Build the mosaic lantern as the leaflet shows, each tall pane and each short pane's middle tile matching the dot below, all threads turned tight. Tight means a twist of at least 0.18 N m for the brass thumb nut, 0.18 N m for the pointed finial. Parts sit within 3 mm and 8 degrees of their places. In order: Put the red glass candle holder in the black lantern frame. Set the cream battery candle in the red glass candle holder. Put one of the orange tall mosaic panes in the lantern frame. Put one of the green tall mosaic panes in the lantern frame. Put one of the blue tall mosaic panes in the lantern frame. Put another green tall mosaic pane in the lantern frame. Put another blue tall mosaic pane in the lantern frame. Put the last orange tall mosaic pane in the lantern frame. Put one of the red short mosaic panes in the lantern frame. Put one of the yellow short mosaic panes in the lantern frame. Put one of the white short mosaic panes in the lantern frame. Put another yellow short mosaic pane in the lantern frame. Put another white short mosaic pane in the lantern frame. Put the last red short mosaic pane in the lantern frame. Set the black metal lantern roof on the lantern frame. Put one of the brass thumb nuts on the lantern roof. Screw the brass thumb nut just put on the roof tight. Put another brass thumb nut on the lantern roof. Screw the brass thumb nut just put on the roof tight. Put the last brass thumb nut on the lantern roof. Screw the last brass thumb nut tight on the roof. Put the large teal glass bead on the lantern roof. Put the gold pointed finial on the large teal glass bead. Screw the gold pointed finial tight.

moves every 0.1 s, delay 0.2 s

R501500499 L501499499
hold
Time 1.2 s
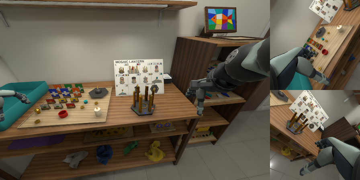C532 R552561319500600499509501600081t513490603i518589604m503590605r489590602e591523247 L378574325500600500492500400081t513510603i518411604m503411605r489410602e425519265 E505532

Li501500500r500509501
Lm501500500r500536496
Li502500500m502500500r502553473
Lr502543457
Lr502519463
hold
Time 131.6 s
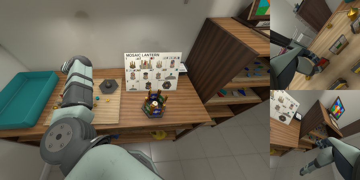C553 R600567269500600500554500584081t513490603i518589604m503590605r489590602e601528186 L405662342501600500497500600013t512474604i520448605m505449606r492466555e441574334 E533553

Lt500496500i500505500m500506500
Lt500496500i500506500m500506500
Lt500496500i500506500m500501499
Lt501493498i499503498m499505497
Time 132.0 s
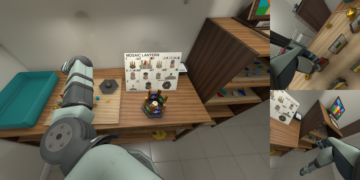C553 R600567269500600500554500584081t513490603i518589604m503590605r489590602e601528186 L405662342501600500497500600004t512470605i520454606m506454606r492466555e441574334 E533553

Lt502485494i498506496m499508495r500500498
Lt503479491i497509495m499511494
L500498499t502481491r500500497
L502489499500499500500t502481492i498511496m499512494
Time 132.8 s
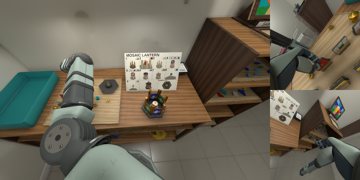C553 R600567269500600500554500584081t513490603i518589604m503590605r489590602e601528186 L409655344501600501495499600001t512469604i521456605m507455605r492466551e444568334 E533553

L544463513502491500500
L545462514502491500500e508461490
L545463514501491500500r500499498e502461486
L544463514501491500500e498466485
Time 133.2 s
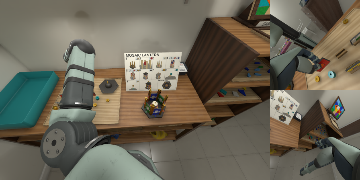C553 R600567269500600500554500584081t513490603i518589604m503590605r489590602e601528185 L427639350500600504482496598000t512469604i520456605m507455605r492466549e450551331 E533553

L545462514501491500500
L545464514502491501500
L546465514502491501500r500499499
L548470510502490500500
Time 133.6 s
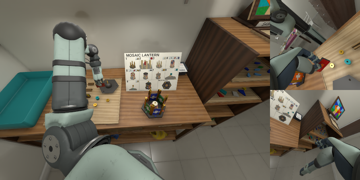C553 R600567269500600500554500584081t513490603i518589604m503590605r489590602e601528186 L447622357498600506468494595000t512469604i520456605m507455605r492465547e449538325 E533553

L551476504502489500500
L554487493502488501500
L556499483502487501500
L556504477502487501500
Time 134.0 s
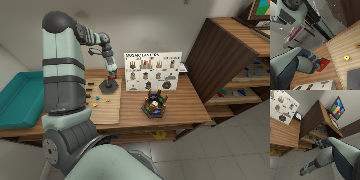C553 R600567269500600500554500584081t513490603i518589604m503590605r489590602e601528185 L470612359495600508453490588000t512469604i520456605m507455605r492464547e453531321 E533553

L555504476503487501500
L554504476503487501500
L553504476502487501500e524491486
L553504476502487501500
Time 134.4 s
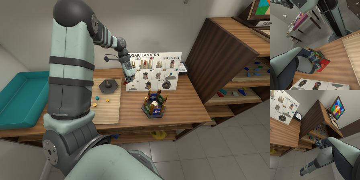C553 R600567269500600500554500584081t513490603i518589604m503590605r489590602e600528186 L494615350491599511436486576000t512469604i520456605m507455605r492464547e468524314 E533553

L553504477502487502500
L555504476502487502500
L554504476502487501500
L553504477502487501500
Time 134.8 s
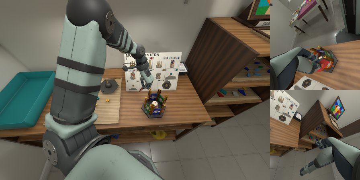C553 R600567269500600500554500584081t513490603i518589604m503590605r489590602e601528186 L519617339485598511423482561000t512469604i520456605m507455605r492464547e480521307 E533553

L552505477501487502500t504480491i498508496r500499500
L541508482501490501500
L527512488501493500500
L513515494500496500500
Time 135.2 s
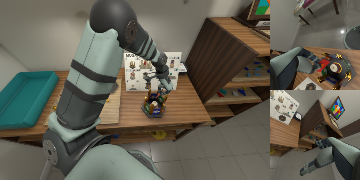C553 R600567269500600500554500584081t513490603i518589604m503590605r489590602e600528186 L541620330481598510414478546001t513468604i520455605m507455605r492464547e491523302 E533553

L502516498500499500500
L498510500
hold
hold
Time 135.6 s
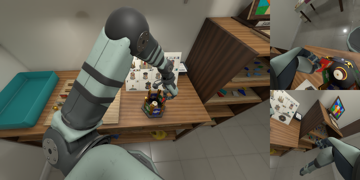C553 R600567269500600500554500584081t513490603i518589604m503590605r489590602e600528186 L544626328480597509412478543001t513468604i520455605m507455605r492464547e495527303 E533553

hold
Lm497512493
hold
hold
